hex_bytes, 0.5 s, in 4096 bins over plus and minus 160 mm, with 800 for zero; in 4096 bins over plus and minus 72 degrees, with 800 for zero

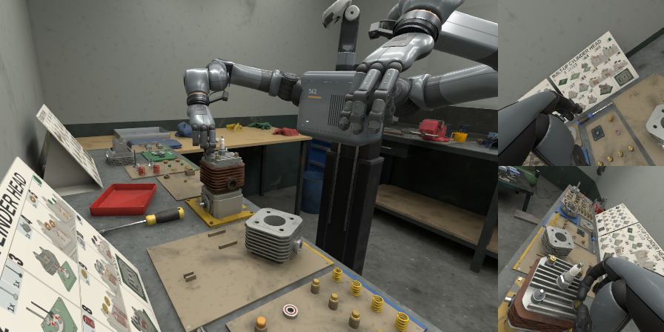R -115 200 767, 0 100 2, 25 2 -97, 0, tips 16 36 107, 25 56 109, 6 44 64, -13 42 57. L 200 53 443, 0 100 0, 77 0 64, 96, tips 17 13 122, 29 -106 123, 6 -107 125, -18 -107 121. Base. Camera 379, 1 29 96, 100 -4 0

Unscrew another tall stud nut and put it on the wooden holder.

80F8207FE7F17FE5D8FFE80080080080080080080080D7F97FE8107ED800800800800800800000800800800800800800800800800800800800800800800
